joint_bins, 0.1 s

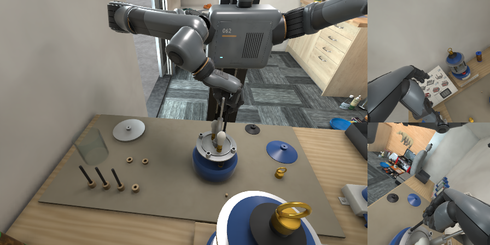R joints 81 81 -67 120 129 -52 -38, 493 -84 228, 2 14 -99, 7 99 15, 0, tips 17 40 123, 24 49 124, 6 56 124, -14 43 56. L joints 108 56 -57 66 -100 97 -148, 610 119 500, -1 0 -100, -100 0 1, 96, tips 17 13 122, 29 -106 123, 6 -107 125, -18 -107 121. Torso joints 652. Base. Camera 952 -176 562, -75 -7 -66, -8 100 -2

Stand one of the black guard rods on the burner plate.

128 128 128 128 128 128 127 0 128 128 128 128 128 128 128 128 128 128 128 128 128 128 128 128 128 128 128 255 128 128 128 128 128 128 128 128 128 128 128 128 128 128 128 128
